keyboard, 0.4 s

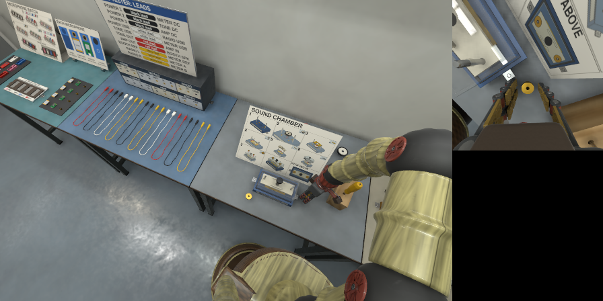R 397 961 271, 0 100 0, 81 0 59, 50. Base. Camera 987, 0 88 47, 100 0 0

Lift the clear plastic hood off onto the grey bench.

> a2 r59 w2 e9
